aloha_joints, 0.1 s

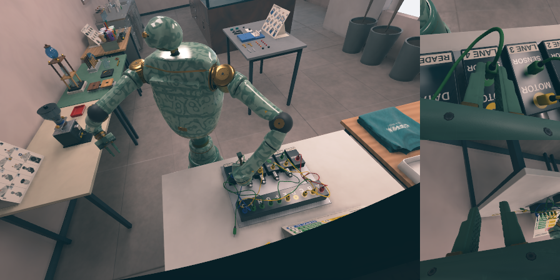R joints 82 12 131 87 -32 -126 49, 347 -405 150, 28 71 -65, -93 37 1, 26. L joints 55 65 -105 95 132 -96 66, 160 361 90, -74 -17 -65, -22 98 0, 14. Torso joints 486. Base. Camera 760 521 985, -59 -34 -73, -37 92 -13
[0.960, 1.127, -1.833, 1.654, 2.309, -1.680, 1.147, 0.13, 1.427, 0.217, 2.281, 1.514, -0.554, -2.195, 0.848, 0.23, 0.486, 0.000, 0.000, 0.000]

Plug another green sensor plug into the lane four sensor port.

[0.947, 1.116, -1.831, 1.640, 2.298, -1.665, 1.136, 0.00, 1.427, 0.217, 2.281, 1.515, -0.554, -2.195, 0.848, 0.23, 0.486, 0.000, 0.000, 0.000]
